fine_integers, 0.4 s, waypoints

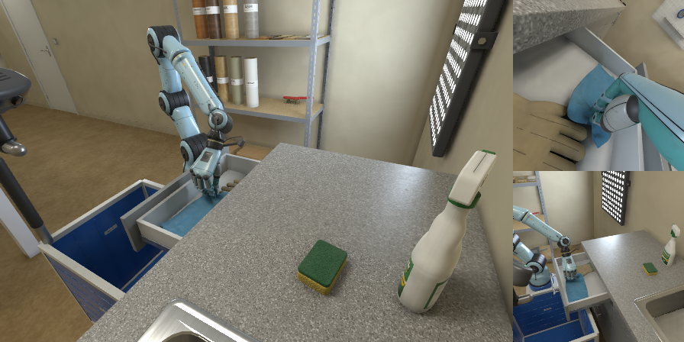R 45 -232 41, 0 0 -100, -100 0 0, 0, tips 20 48 148, 25 63 150, 4 57 149, -15 57 145, -33 60 130. Camera -535 -755 594, 74 42 -52, 47 -88 -4
4527,-23230,4103,22218,-22183,-50,0,1954,4760,14785,2550,6267,15025,408,5679,14914,-1516,5729,14508,-3273,6018,13039

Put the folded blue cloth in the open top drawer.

4726,-23213,2868,22223,-22200,0,0,2277,8423,12934,2271,3924,13981,567,4616,14349,-1516,5771,14508,-3265,6015,13040
